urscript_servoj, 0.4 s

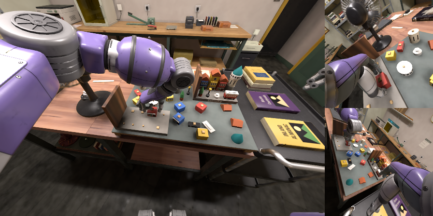R joints 20 68 50 113 95 -107 -13, 329 -430 284, 0 0 -100, 88 48 0, 96, tips 15 -12 123, 21 106 124, 4 106 125, -13 107 122. L joints 119 8 -110 92 88 -106 163, 458 47 98, 0 0 -100, -14 -99 0, 51, tips 15 -14 124, 24 -79 125, 7 -80 125, -10 -41 64. Torso joints 478. Base. Head 0 49. Camera 141 0 466, 66 0 -75, 0 -100 0
servoj([0.3424, 1.1844, 0.8793, 1.9657, 1.6641, -1.8731, -0.2188]) # right
rq_move(0) # right
set_thumb([0.015, -0.012, 0.123]) # right
set_index([0.021, 0.106, 0.124]) # right
set_middle([0.004, 0.106, 0.125]) # right
set_ring([-0.013, 0.107, 0.122]) # right
servoj([2.0696, 0.1420, -1.9279, 1.6089, 1.5338, -1.8575, 2.8536]) # left
rq_move(119) # left
set_thumb([0.015, -0.014, 0.124]) # left
set_index([0.024, -0.079, 0.125]) # left
set_middle([0.007, -0.080, 0.125]) # left
set_ring([-0.010, -0.041, 0.064]) # left
set_torso([0.478])
set_base([0.000, 0.000, 0.0000])
set_head([-0.0015, 0.8487])

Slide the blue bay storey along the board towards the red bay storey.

servoj([0.3439, 1.1863, 0.8802, 1.9648, 1.6659, -1.8734, -0.2181]) # right
servoj([2.1714, 0.0965, -1.9576, 1.6158, 1.5637, -1.8061, 2.7399]) # left
rq_move(115) # left
set_thumb([0.015, -0.013, 0.124]) # left
set_index([0.024, -0.081, 0.125]) # left
set_middle([0.007, -0.081, 0.125]) # left
set_ring([-0.010, -0.041, 0.065]) # left
